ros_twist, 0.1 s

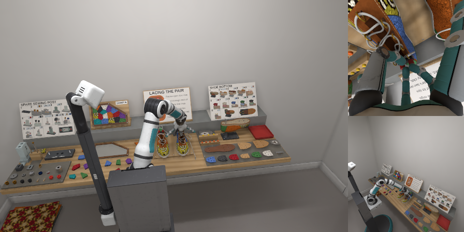R 641 -276 144, 51 -1 -86, 86 6 51, 13, tips 0 -14 133, 113 -37 129, 8 12 132, -8 11 133, -110 -36 132. Base. Camera -838 -131 1203, 85 -6 -53, -10 -99 -5

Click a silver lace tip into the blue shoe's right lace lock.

twist: {linear: {x: -0.006, y: 0.012, z: 0.010}, angular: {x: -0.51, y: 0.31, z: 0.00}}
gripper: {position: 0.013}
thumb: {thumb_x: 0.000, thumb_y: 0.000, thumb_z: 0.000}
index: {index_x: 0.000, index_y: 0.000, index_z: 0.000}
middle: {middle_x: 0.000, middle_y: 0.000, middle_z: 0.000}
ring: {ring_x: 0.000, ring_y: 0.000, ring_z: 0.000}
little: {little_x: 0.000, little_y: 0.000, little_z: 0.000}
cmd_vel: {linear: {x: 0.000, y: 0.000}, angular: {z: 0.00}}
